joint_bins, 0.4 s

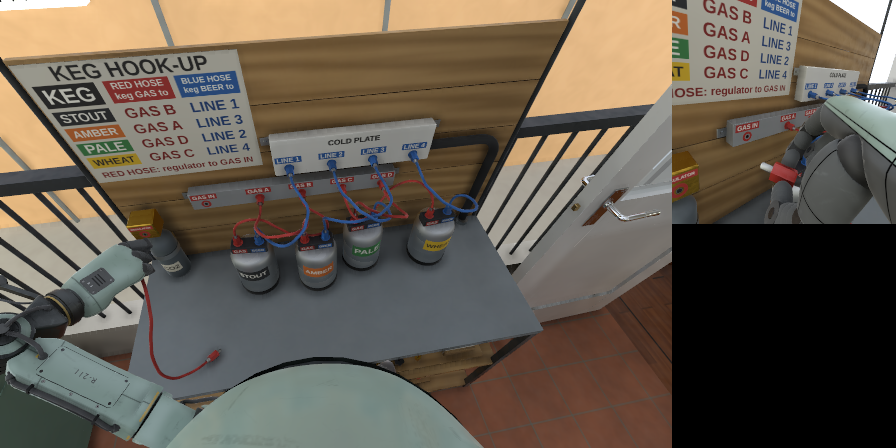R joints -64 25 97 -69 -104 95, 520 394 348, 61 6 -79, 53 -78 35, 6, tips 22 37 129, 25 71 130, 8 54 75, -13 52 67. Torso joints 692. Base. Camera 106 -6 946, 63 -5 -78, -9 -100 0

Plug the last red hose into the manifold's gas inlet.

155 116 132 159 118 171 0 127 128 128 128 128 128 128 128 128 128 128 128 128 128 128 128
